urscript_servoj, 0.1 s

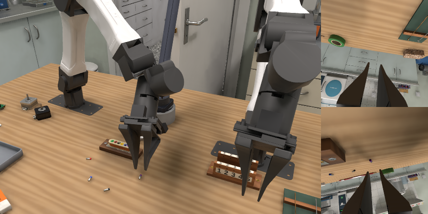R joints 76 17 114 17 130 51, 245 85 34, 73 23 -64, -25 97 6, 21. L joints -11 -36 135 40 82 -8, 303 330 129, 66 -1 -75, 0 100 0, 21. Camera 640 344 457, -77 -41 -50, -47 88 0
servoj([1.3216, 0.3015, 1.9896, 0.2905, 2.2765, 0.8824]) # right
rq_move(185) # right
servoj([-0.1904, -0.6250, 2.3490, 0.7017, 1.4393, -0.1425]) # left
rq_move(184) # left

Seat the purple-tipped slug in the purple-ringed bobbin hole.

servoj([1.3216, 0.3217, 1.9896, 0.2870, 2.2765, 0.8824]) # right
